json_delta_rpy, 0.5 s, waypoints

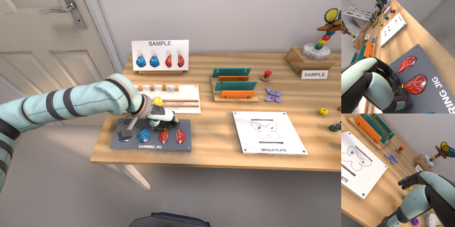R 418 -373 92, 0 0 -100, 100 0 0, 81, tips 13 -10 103, 18 89 104, 3 90 105. L 444 79 24, 0 0 -100, -38 93 0, 6, tips 14 -26 90, 15 -53 92, 5 -37 61. Base. Head 9 38. Camera 223 12 425, 57 12 -81, 14 -99 -4

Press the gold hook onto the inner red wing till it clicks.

{"right": {"position": {"x": 0.2, "y": 0.4, "z": 0.1}, "rotation": {"roll": 0.0, "pitch": 0.1, "yaw": 0.0}}, "left": {"position": {"x": 0.4, "y": 1.1, "z": 3.8}, "grip": 0.01, "thumb": {"thumb_x": 0.0, "thumb_y": -4.1, "thumb_z": 0.0}, "index": {"index_x": 1.0, "index_y": 5.0, "index_z": 0.0}, "middle": {"middle_x": 0.0, "middle_y": -0.1, "middle_z": 0.3}}, "base": {"forward": 0.1, "left": -0.3, "turn_left": 0.0}, "head": {"pan": -0.1, "tilt": 0.0}}
